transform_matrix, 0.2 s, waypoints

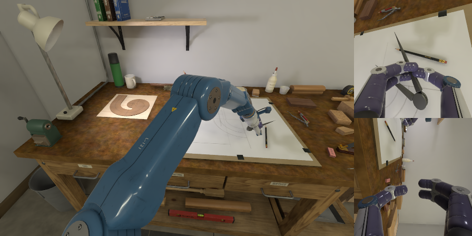R 746 -55 1045, 71 70 2, -12 9 99, 20, tips 0 -19 130, 12 18 131, -12 18 130. L 807 297 973, 64 -20 -74, -63 -70 -35, 0, tips 0 7 128, 12 1 127, -12 -7 131. Camera 133 69 1462, 50 64 -58, 78 -62 -2
right matrix: -0.693 -0.124 0.710 0.746 0.704 0.092 0.704 -0.055 -0.153 0.988 0.023 1.045; gripper: 0.020; thumb: 0.000 -0.019 0.130; index: 0.012 0.018 0.131; middle: -0.012 0.018 0.130
left matrix: 0.449 -0.625 0.638 0.807 -0.688 -0.698 -0.200 0.297 0.570 -0.349 -0.743 0.973; gripper: 0.000; thumb: 0.000 0.007 0.128; index: 0.012 0.001 0.127; middle: -0.012 -0.007 0.131

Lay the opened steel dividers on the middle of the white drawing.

right matrix: -0.696 -0.124 0.707 0.735 0.702 0.092 0.706 -0.092 -0.153 0.988 0.023 1.056
left matrix: 0.564 -0.518 0.643 0.815 -0.630 -0.774 -0.070 0.350 0.534 -0.365 -0.763 0.970; thumb: 0.000 -0.005 0.120; index: 0.012 0.007 0.123; middle: -0.012 0.010 0.119
